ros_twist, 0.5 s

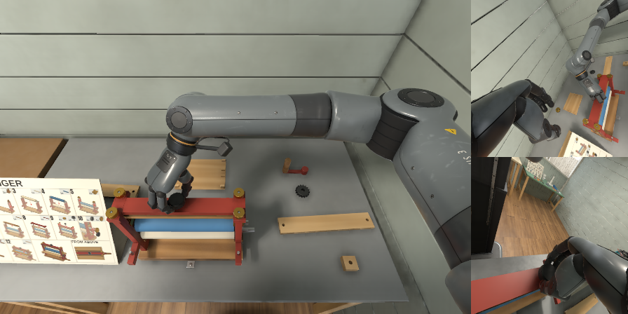R 391 140 294, 0 0 -100, -72 69 0, 30, tips 17 24 123, 26 70 124, 6 69 124, -13 40 63. L 375 350 608, 1 0 -100, -82 57 -1, 37, tips 17 -20 124, 26 -74 125, 6 -74 125, -13 -40 67. Base. Head 0 50. Camera 127 0 772, 64 0 -77, 0 -100 0

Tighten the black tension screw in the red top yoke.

right_twist: {linear: {x: 0.001, y: 0.000, z: -0.003}, angular: {x: -0.01, y: -0.01, z: -0.84}}
right_gripper: {position: 0.014}
right_thumb: {thumb_x: 0.001, thumb_y: 0.002, thumb_z: -0.001}
right_index: {index_x: 0.000, index_y: -0.003, index_z: 0.000}
right_middle: {middle_x: 0.000, middle_y: -0.002, middle_z: 0.001}
right_ring: {ring_x: 0.000, ring_y: -0.001, ring_z: -0.009}
left_twist: {linear: {x: 0.000, y: 0.000, z: 0.000}, angular: {x: 0.00, y: 0.00, z: 0.00}}
left_gripper: {position: 0.037}
left_thumb: {thumb_x: 0.000, thumb_y: 0.000, thumb_z: 0.000}
left_index: {index_x: 0.000, index_y: 0.000, index_z: 0.000}
left_middle: {middle_x: 0.000, middle_y: 0.000, middle_z: 0.000}
left_ring: {ring_x: 0.000, ring_y: 0.000, ring_z: 0.000}
cmd_vel: {linear: {x: 0.000, y: 0.000}, angular: {z: 0.000}}
head: {pan: 0.00, tilt: 0.00}
